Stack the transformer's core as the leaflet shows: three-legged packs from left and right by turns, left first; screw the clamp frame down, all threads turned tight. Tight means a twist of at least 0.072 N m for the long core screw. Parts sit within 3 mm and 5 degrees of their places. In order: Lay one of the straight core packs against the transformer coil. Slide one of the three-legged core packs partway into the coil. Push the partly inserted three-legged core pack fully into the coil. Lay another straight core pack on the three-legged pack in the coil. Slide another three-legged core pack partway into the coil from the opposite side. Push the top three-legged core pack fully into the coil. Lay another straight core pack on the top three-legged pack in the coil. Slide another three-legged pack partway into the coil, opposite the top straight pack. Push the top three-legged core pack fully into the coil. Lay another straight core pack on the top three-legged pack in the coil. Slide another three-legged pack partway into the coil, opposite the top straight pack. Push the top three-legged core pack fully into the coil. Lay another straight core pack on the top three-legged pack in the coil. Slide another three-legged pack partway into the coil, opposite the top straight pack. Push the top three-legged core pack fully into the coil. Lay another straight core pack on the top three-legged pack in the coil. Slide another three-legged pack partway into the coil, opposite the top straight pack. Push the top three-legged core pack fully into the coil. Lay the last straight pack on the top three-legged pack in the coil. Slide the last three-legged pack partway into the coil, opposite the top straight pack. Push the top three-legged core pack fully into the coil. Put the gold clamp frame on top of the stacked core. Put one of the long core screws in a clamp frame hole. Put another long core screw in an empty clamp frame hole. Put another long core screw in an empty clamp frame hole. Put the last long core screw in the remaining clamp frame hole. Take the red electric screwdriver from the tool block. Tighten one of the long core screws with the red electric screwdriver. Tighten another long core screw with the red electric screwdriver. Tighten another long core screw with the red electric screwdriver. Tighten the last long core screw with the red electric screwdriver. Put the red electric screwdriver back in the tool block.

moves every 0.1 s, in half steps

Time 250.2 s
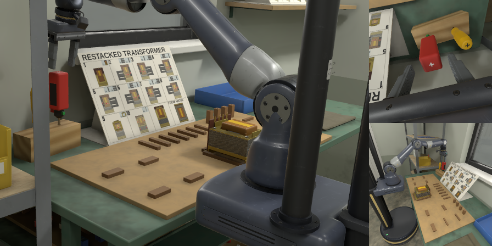C516 R418565593486599509446500416064e496509539

hold
hold
hold
hold
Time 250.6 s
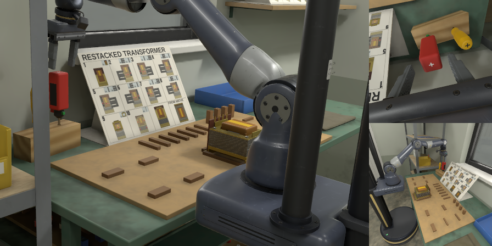C516 R418565593486599509446500416064e496509539

done
